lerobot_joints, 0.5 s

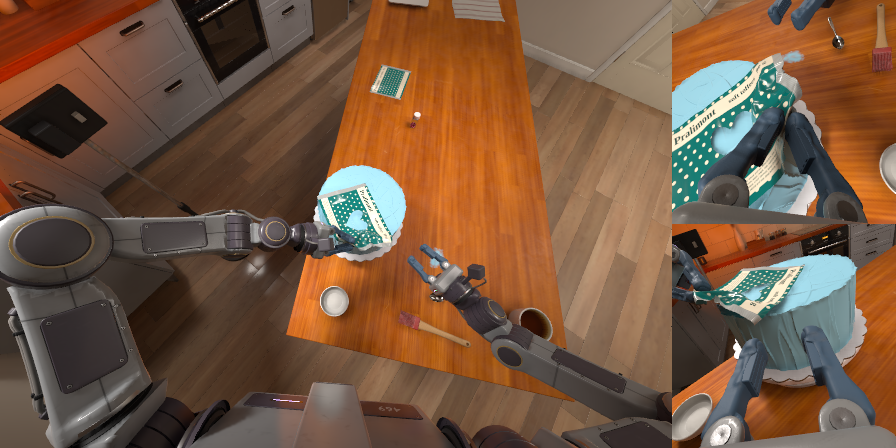R joints 92 83 33 130 -37 -7 57, 354 -191 191, 71 70 -9, 70 -71 0, 28. L joints 120 26 33 116 -21 -7 56, 368 -15 217, 10 -88 -47, -80 21 -56, 1. Torso joints 609. Base. Camera 216 4 727, 36 2 -93, 6 -100 0
{"right_j1.pos": 91.9, "right_j2.pos": 82.7, "right_j3.pos": 33.1, "right_j4.pos": 130.1, "right_j5.pos": -37.4, "right_j6.pos": -7.1, "right_j7.pos": 57.2, "right_grip.pos": 40, "left_j1.pos": 119.9, "left_j2.pos": 25.9, "left_j3.pos": 32.6, "left_j4.pos": 115.7, "left_j5.pos": -21.3, "left_j6.pos": -7.2, "left_j7.pos": 56.1, "left_grip.pos": 2, "t1.pos": 609.4, "forward.pos": 0.0, "left.pos": 0.0, "turn_left.pos": 0.0}

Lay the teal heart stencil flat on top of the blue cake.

{"right_j1.pos": 91.9, "right_j2.pos": 82.7, "right_j3.pos": 33.1, "right_j4.pos": 130.1, "right_j5.pos": -37.3, "right_j6.pos": -7.1, "right_j7.pos": 57.2, "right_grip.pos": 40, "left_j1.pos": 119.9, "left_j2.pos": 22.7, "left_j3.pos": 37.1, "left_j4.pos": 104.7, "left_j5.pos": -14.6, "left_j6.pos": -27.1, "left_j7.pos": 80.5, "left_grip.pos": 0, "t1.pos": 609.4, "forward.pos": 0.0, "left.pos": -0.2, "turn_left.pos": 0.0}
